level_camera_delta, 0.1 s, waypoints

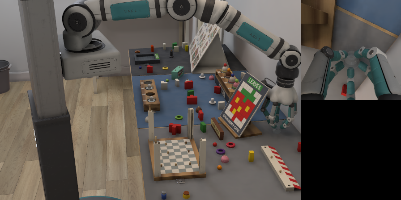R 447 715 1322, -6 100 0, 90 5 -44, 34, tips 0 -26 146, 25 -8 146, 15 20 146, -14 19 146, -22 -8 146. Base. Camera 756, -1 42 91, 100 3 0

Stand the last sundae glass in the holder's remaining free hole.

R500499500500500500485t500507497i490503495m493491495r506492495l510503495 B500500500
